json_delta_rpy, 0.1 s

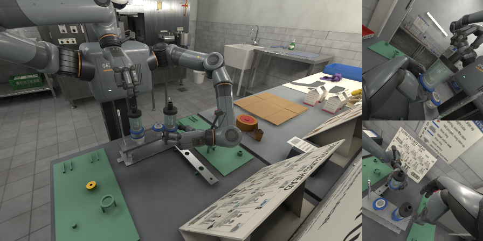R 355 -56 304, 1 0 -100, 100 0 1, 59, tips 17 9 124, 27 84 125, 6 85 125, -13 40 66. L 454 56 147, -96 -20 -20, -21 98 0, 46, tips 16 -14 124, 26 -77 125, 6 -76 125, -14 -43 56. Base. Camera 891 -209 527, -68 49 -55, 56 83 4

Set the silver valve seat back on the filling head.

{"left": {"position": {"x": -13.5, "y": -3.4, "z": -1.3}, "rotation": {"roll": 0.0, "pitch": 0.0, "yaw": -1.8}, "grip": 0.32}}
